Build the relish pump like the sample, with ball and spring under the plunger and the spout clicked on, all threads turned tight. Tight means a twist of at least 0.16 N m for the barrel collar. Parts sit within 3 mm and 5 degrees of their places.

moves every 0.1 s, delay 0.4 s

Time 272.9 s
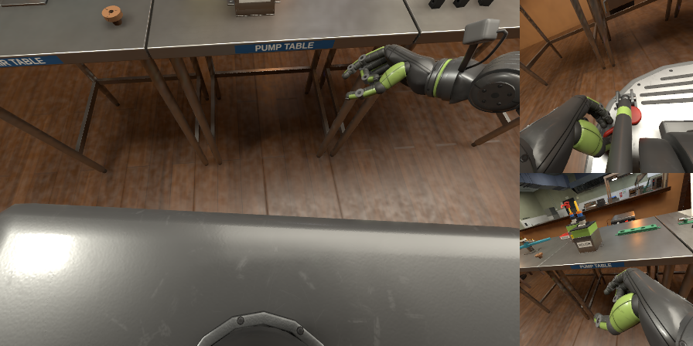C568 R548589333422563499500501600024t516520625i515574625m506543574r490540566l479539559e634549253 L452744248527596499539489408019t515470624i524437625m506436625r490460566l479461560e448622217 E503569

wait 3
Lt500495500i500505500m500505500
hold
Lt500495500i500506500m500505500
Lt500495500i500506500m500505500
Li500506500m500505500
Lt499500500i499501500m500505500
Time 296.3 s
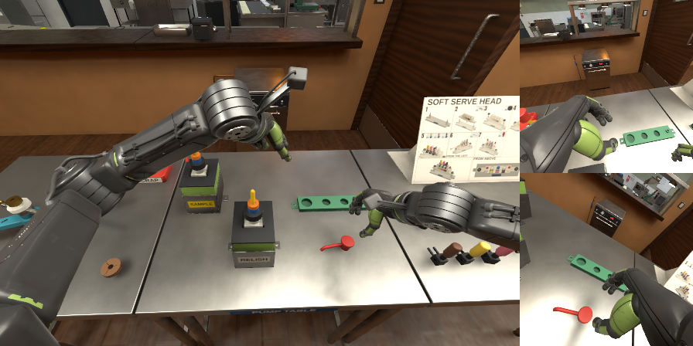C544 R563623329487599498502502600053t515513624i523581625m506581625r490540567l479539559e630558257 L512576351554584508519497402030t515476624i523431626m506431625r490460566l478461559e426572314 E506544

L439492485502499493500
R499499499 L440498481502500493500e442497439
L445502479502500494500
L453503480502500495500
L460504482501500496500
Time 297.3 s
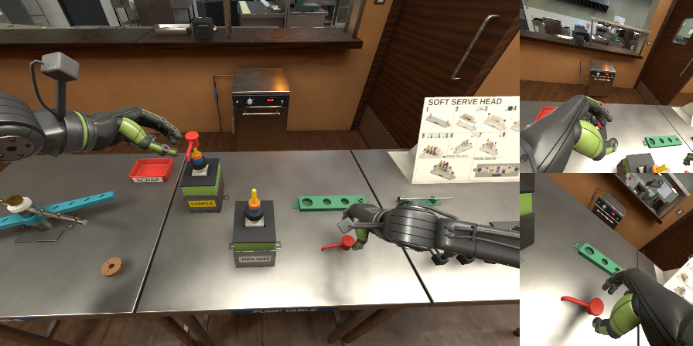C544 R562631327498600499502502600053t515513624i523581625m506581625r490540567l479539559e627563265 L455565339573567516520501402030t515476624i523431626m506431625r490460566l478461559e373564263 E506544

L492499498500500499500
hold
hold
hold
hold
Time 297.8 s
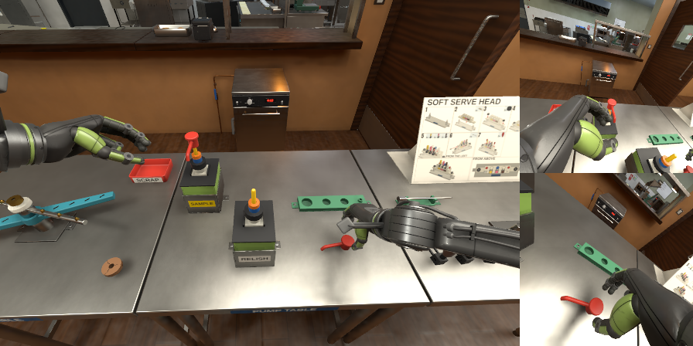C543 R562631327498600499502502600053t515513624i523581625m506581625r490540567l479539559e627563265 L442565335575564517520502402030t515476624i523431626m506431625r490460566l478461559e370538238 E506544

hold
L501499499
hold
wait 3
R501499499
R502500499 L502499498
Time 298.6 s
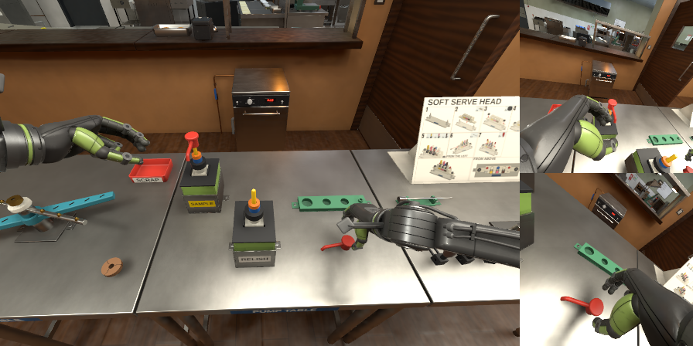C543 R562631327498600498502502600053t515513624i523581625m506581625r490540567l479539559e627563265 L442565335575564517520502402030t515476624i523431626m506431625r490460566l478461559e370538237 E506544

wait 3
R500504498
R500510498
R499519498
R499524498
R500520498
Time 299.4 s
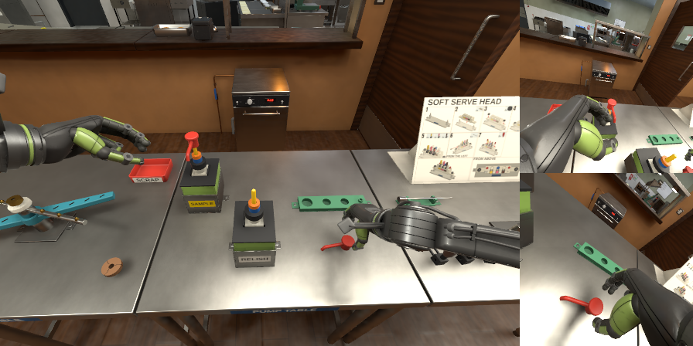C543 R562631327498600498502502600053t515513624i523581625m506581625r490540567l479539559e627563265 L442565334575564517520502402030t515476624i523431626m506431625r490460566l478461559e370538237 E506544

R500513498500499500500
R500506499
hold
hold
hold
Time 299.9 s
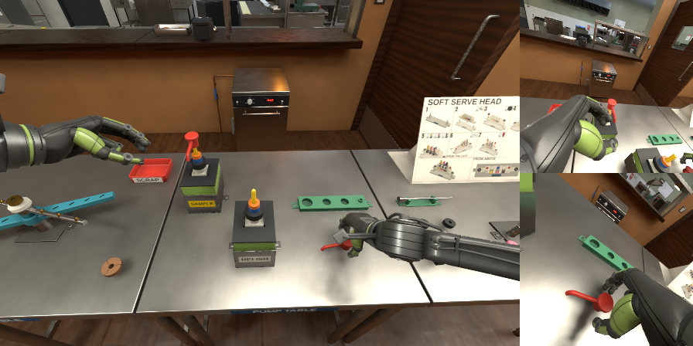C544 R562641326498600498502502600053t515513624i523581625m506581625r490540567l479539559e626568266 L442565334575564517520502402030t515476624i523431626m506431625r490460566l478461559e370538237 E506544

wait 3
R500498499t500505500i500495500m500495500
hold
R500498500i500495500m500495500
Rt500504500i500495500m500495500
Ri500495500m500495500
Rt500503500i500495500m500495500
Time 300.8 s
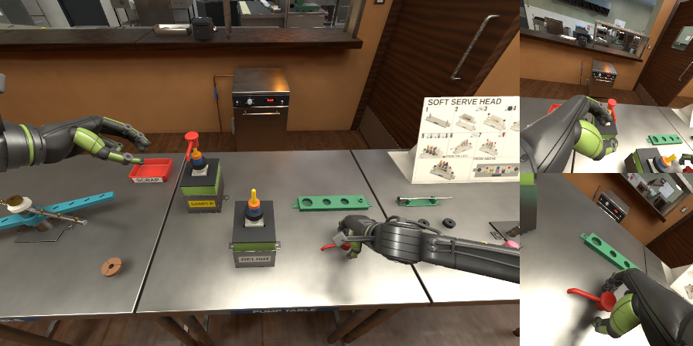C543 R561643326498600498501502600048t515515624i523578625m506578625r490540567l479539559e626568266 L442565334575564517520502402030t515476624i523431626m506431625r490460566l478461559e370538237 E506544

Rt500503500i500495500m500495500
Rt500504500i500495500m500495500
Ri500495500m500495500
Rt500504500i500495500m500495500
Rt500504500i500495500m500495500
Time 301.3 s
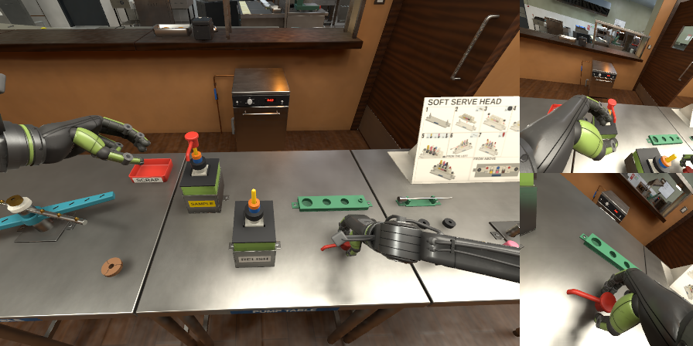C543 R561643326498600498501502600035t515520624i523570625m506570625r490540567l479539559e626568266 L442565334575564517520502402030t515476624i523431626m506431625r490460566l478461559e370538237 E506544

Rt500504500i500495500m500495500
Rt500504500i500495500m500495500
Rt500501500i500499500m500499500
Rt500508498i500497499m500497498r500500498l500500499
Rt501515496i499495498m500495497r500500497l500500497
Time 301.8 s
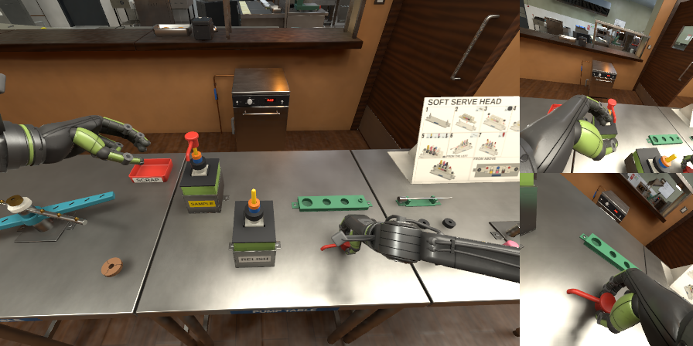C543 R561643326498600498501502600022t516525624i523563626m506563625r490540567l479539559e626568266 L442565334575564517520502402030t515476624i523431626m506431625r490460566l478461559e370538237 E506544

R501498499t501518495i499492497m500492496r500500497l501500497
R501493499r500500497
R500486499t501517495i498491497m499491496r500500497l501501498e502491500
R496475502501497500500r500500497l501501498e502486501
R491465505501492500500r500500497l500500498e500483503
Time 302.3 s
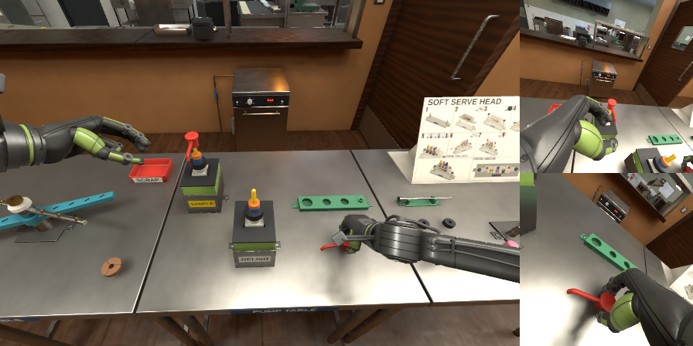C543 R561643326498600498501502600019t516527624i524561626m506561625r490540564l478539557e626568266 L442565334575564517520502402030t515476624i523431626m506431625r490460566l478461559e370538237 E506544

R482456510500486500500m500491497r500500497l500500498
R474451513500481500500
R467450515500477500500r500501498l500501498
R464452513500475500500
R462454511500473500500
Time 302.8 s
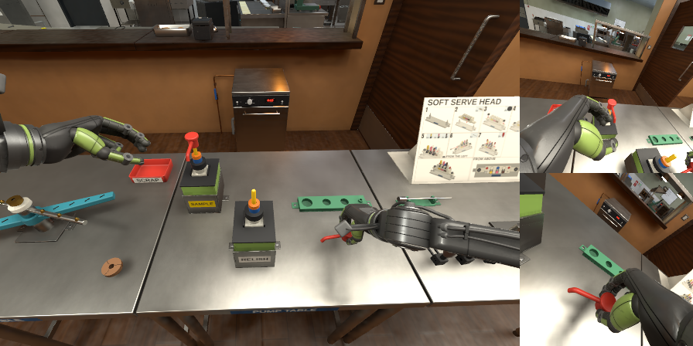C543 R559631328498600499493501600018t516528624i523561625m506561625r490540560l479540554e626563266 L442565334575564517520502402030t515476624i523431626m506431625r490460566l478461559e370538237 E506544

R461456508500472500500r499501499l500501499e482475522
R460457505500471500500
R460458503500471500500
R458459500500471501500r500501499
R457460496500472501500
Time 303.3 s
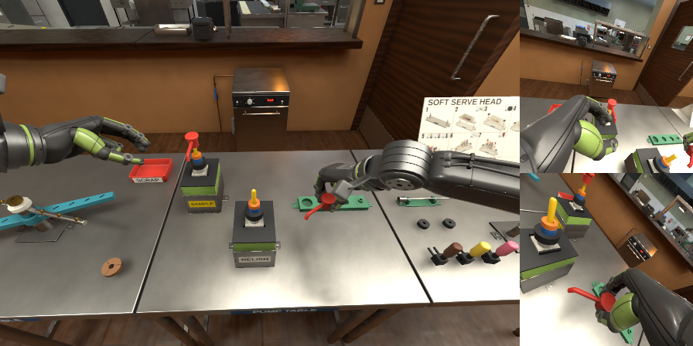C544 R540605335499600498449501586018t516528624i523561625m506561625r490541558l479541552e621551276 L442565334575564517520502402030t515476624i523431626m506431625r490460566l478461559e370538237 E506544

R456462491500474500500
R457466487500476500500
R462474484500481500500
R468484483500486500500e475492513
R476500482500488500500e483498509
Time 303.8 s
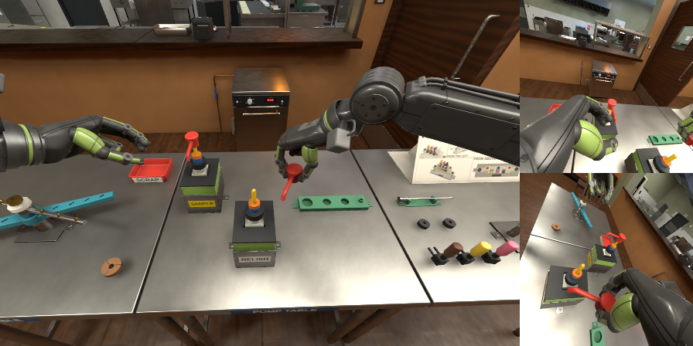C544 R517583336500600498412501548018t516528624i523561625m506561625r490542556l478542551e607541289 L442565334575564517520502402030t515476624i523431626m506431625r490460566l478461559e370538237 E506544

R484513484500491500500
R492517490500495500500
R498514496
R501508498500500501500
R501502499
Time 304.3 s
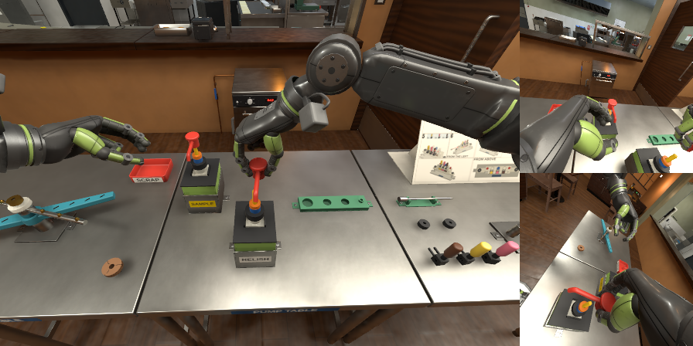C544 R499575328501600498402502519018t516528624i523561625m506561625r490542556l478542551e593537298 L442565334575564517520502402030t515476624i523431626m506431625r490460566l478461559e371538237 E506544

hold
hold
hold
hold
hold
hold
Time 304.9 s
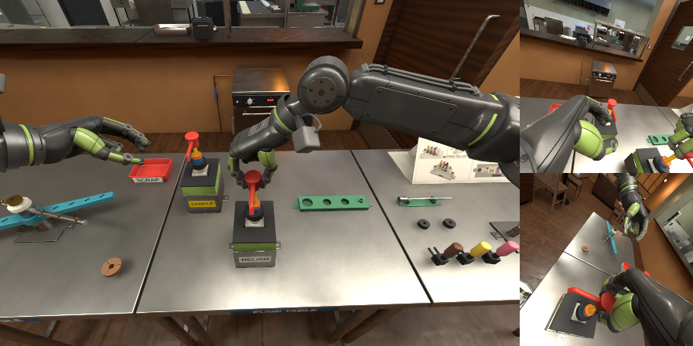C544 R497580326501600498401501517018t516528624i523561625m506561625r490542556l478542551e592541299 L442565334575564517520502402030t515476624i523431626m506431625r490460566l478461559e371538237 E506544

R502501499500498501500
R502503499500496501500
R502505500500496502500
R502505499500497502500
R502504499500498501500
R501503498
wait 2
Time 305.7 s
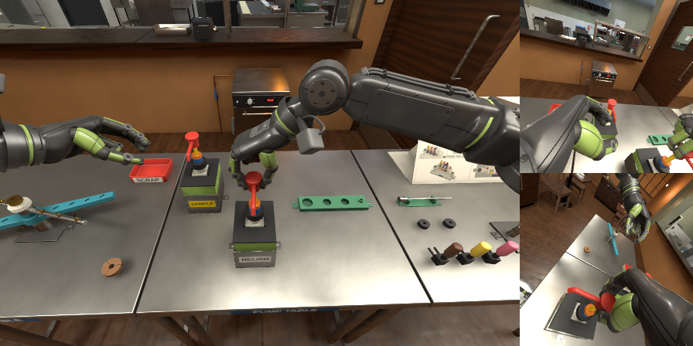C544 R498582326499600498401499512018t516528624i523561625m506561625r490542556l478542551e592543299 L442565334575564517520502402030t515476624i523431626m506431625r490460566l478461559e371538237 E506544

R501499499
hold
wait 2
Rt500516496i499491497m500491496r500501499
hold
hold
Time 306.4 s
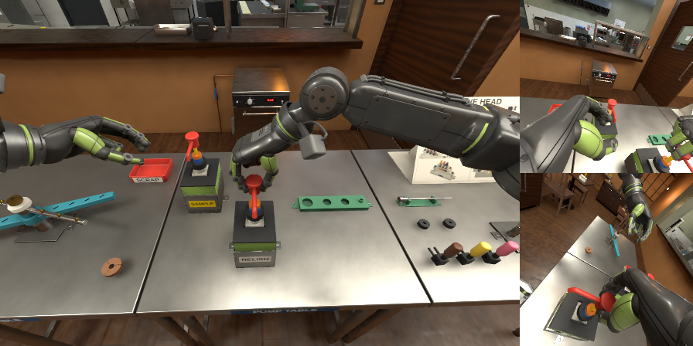C544 R498584326498600498401498511018t516528624i523561625m506561625r490542556l478542551e592545299 L442565334575564517520502402030t515476624i523431626m506431625r490460566l478461559e371538237 E506544

hold
R501501499t501520494i498490497m499490495
R501502499t501521494m499489495
R502504499499500500500
R502505499
R502506499
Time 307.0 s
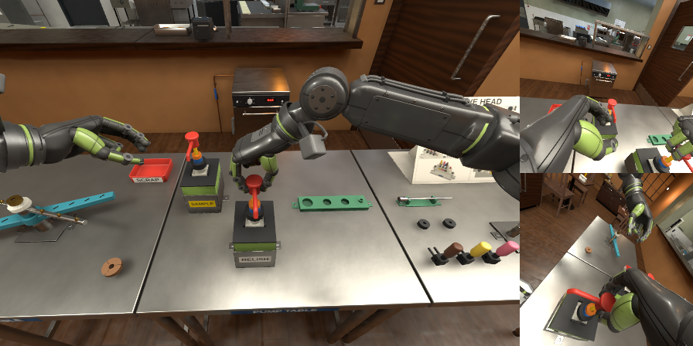C544 R498584326498600498401498511018t515527624i524561625m506561625r490543556l478542551e592545299 L442565334575564517520502402030t515476624i523431626m506431625r490460566l478461559e371538237 E506544

R501508499
R501508499
R502508499499500499500
hold
hold
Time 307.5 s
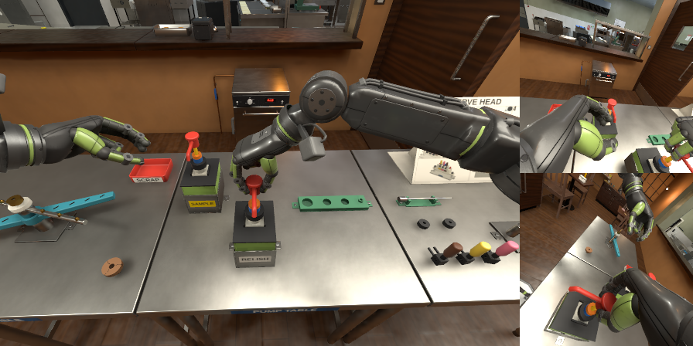C543 R498585327498600497401498511017t515528624i523559625m506560625r490543556l478542551e593546300 L442565334575564517520502402030t515476624i523431626m506431625r490460566l478461559e371538237 E506544

R502505499
R502503499
R502501499
R502499499
hold
R501499498
hold
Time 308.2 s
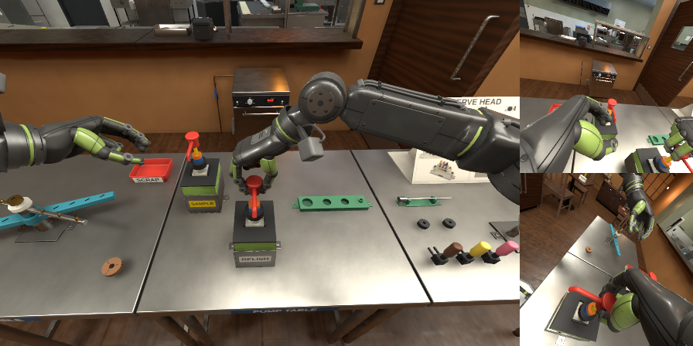C543 R498585327498600497401499511017t515528624i523559625m506560625r490543556l478542551e592546300 L442565334575564517520502402030t515476624i523431626m506431625r490460566l478461559e371538237 E506544

hold
hold
hold
hold
R501499498501500501500t501520494m500491496
R500499498503500501500t501519494i499492497
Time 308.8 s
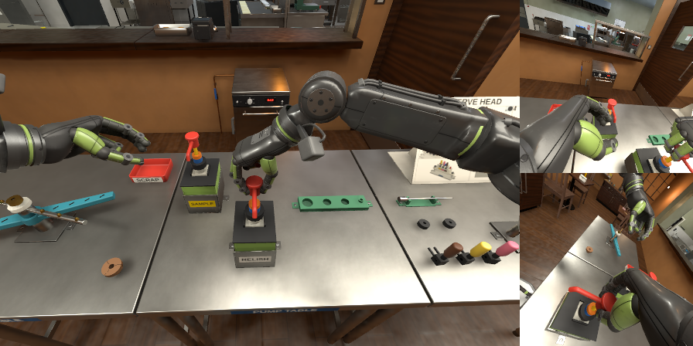C544 R498585326499600497401499511017t515528624i523559625m505560625r490543556l478542551e592546299 L442565334575564517520502402030t515476624i523431626m506431625r490460566l478461559e371538237 E506544

R500499498503500500500t500518495m500491497
R500499498502500500500m500492497
Re499496500
R501499498501499500500t501517495i498493497
hold
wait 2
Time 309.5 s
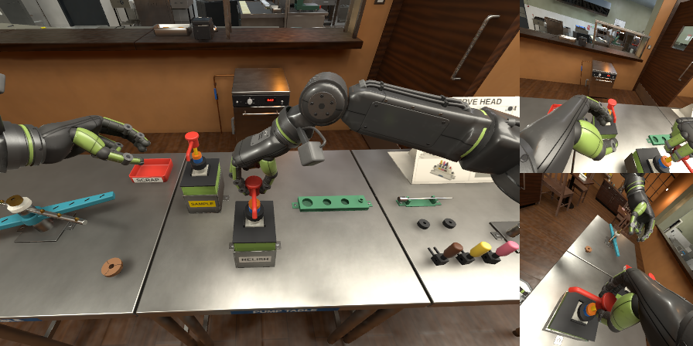C544 R497585326498600500401498511017t515528624i524559625m506561625r490543556l478542551e593546299 L442565334575564517520502402030t515476624i523431626m506431625r490460566l478461559e371538237 E506544

Rt500509498i499496499m500496498
Rt500499500i501500500m500499500
Rt500498500i500502500m500502500
Rt500496500i500504500m500504500
Rt500491500i500513500m500513500r500499502l500499501
Rt500487500i500517500m500517500r500497503l500499503
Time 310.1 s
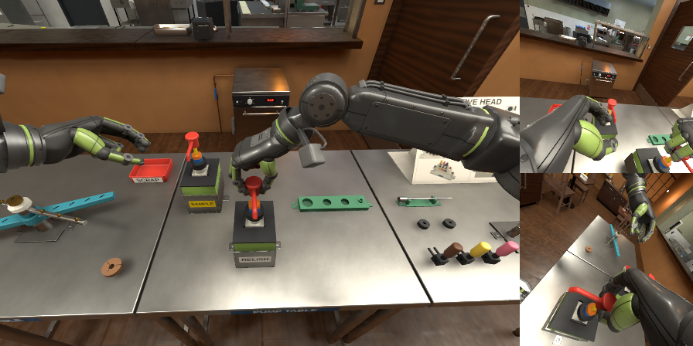C544 R497585326498600501401498510018t515528624i523560625m506561625r490543556l478542551e593545299 L442565334575564517520502402030t515476624i523431626m506431625r490460566l478461559e371538237 E506544

Rt500492500i500513500m500512500r500498506l500499503
Rr500499504l501498506
hold
Rr500500502l500500503
Rr500500502l500500502
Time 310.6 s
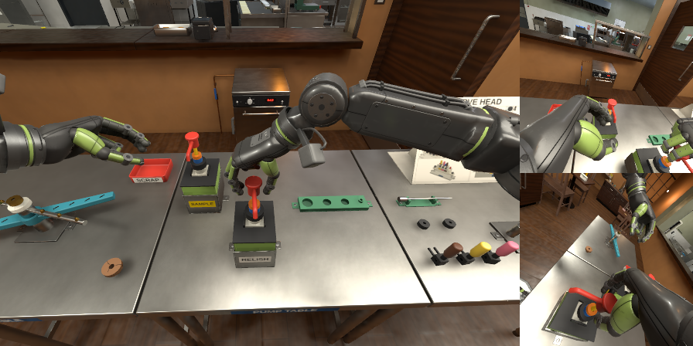C544 R497585326498600501401498510045t515516624i524575625m506576625r490541558l478541553e593545299 L442565334575564517520502402030t515476624i523431626m506431625r490460566l478461559e371538237 E506544

R501499499r500500502
Rr500500502
Rr500500502
R501497499r500500502
R501492499
R501486499
R501482498
R501481498
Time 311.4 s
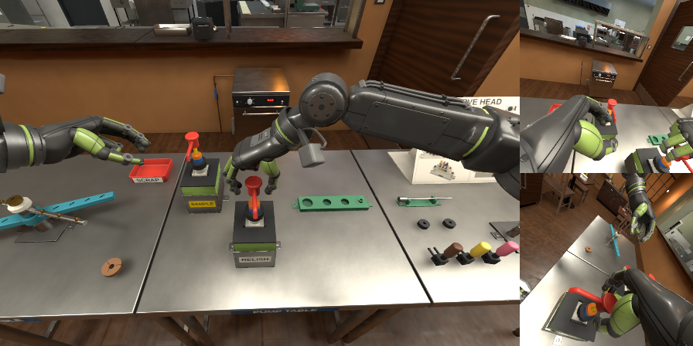C544 R497585326498600501401498510049t515515624i524578625m506579625r490540565l478539559e593545299 L442565334575564517520502402030t515476624i523431626m506431625r490460566l478461559e371538237 E506544

R501484499
R501490499
R501495499
hold
hold
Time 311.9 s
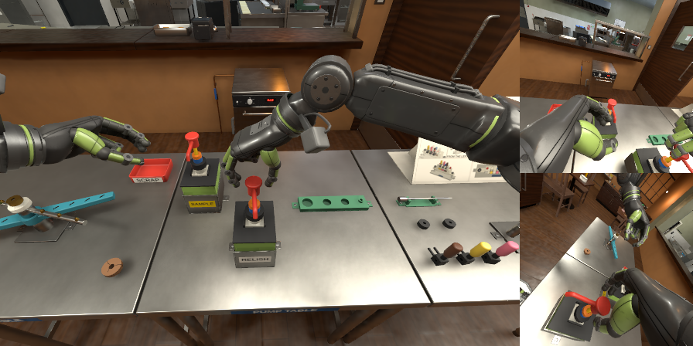C544 R497579326498600501400498510049t515515624i524578625m506579625r490540566l478539559e592542299 L442565334575564517520502402030t515476624i523431626m506431625r490460566l478461559e371538237 E506544

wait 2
Rt500512500i500488500m501488500
hold
Rt500512500i500488500m500488500
Rt500511500i500488500m500487500
Rt500510500i500490500m500494500
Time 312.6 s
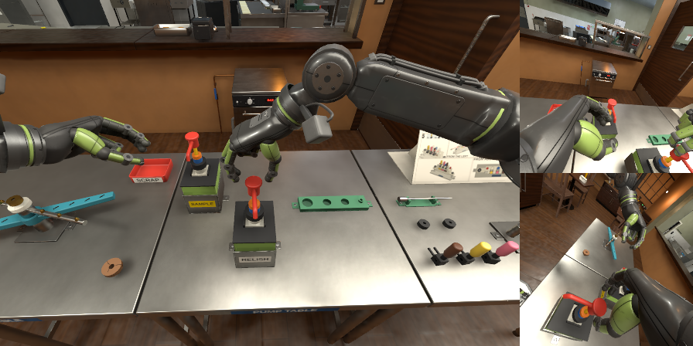C544 R497576326498600501400498510049t515515624i524578625m506579625r490540566l478539559e592541299 L442565334575564517520502402030t515476624i523431626m506431625r490460566l478461559e371538237 E506544

Rt500504500i500495500m500494500
Rt500504500i500498500
Rt501503499i500498499m500497499
Rt501509497i499495498m500495497r500500498l501500499
Rt500501500i500499500m500499500r500500501l500500501
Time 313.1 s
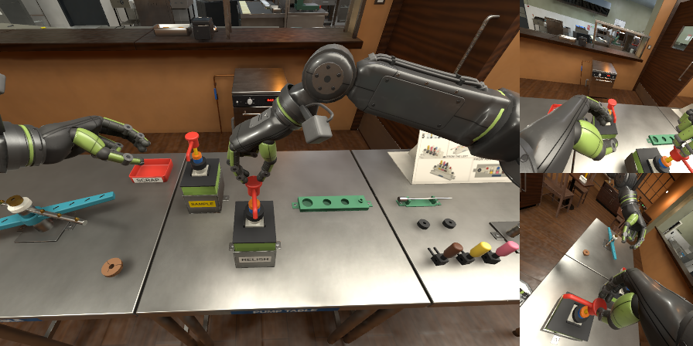C544 R497576326498600501400498510012t515532625i524559626m507560626r490540566l478539559e592541299 L442565334575564517520502402030t515476624i523431626m506431625r490460566l478461559e371538237 E506544

R502501499i500501501m500501501r500500501l500500501
R504504499498500501500r500500501
R504507499
R503508499
R502511499
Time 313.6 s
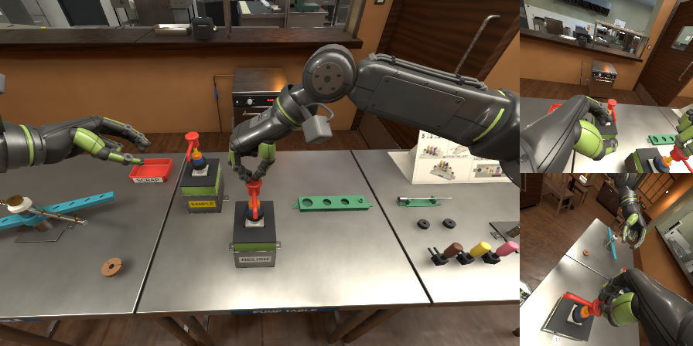C544 R497576326498600501400498510000t515540623i523554624m507555624r490540565l479539559e592541299 L442565334575564517520502402030t515476624i523431626m506431625r490460566l478461559e371538237 E506544

R502514500i500501500
R502516500499500499500t500501500
R502518500
R502518501m500502502
Rt499501500i501502501m500503502
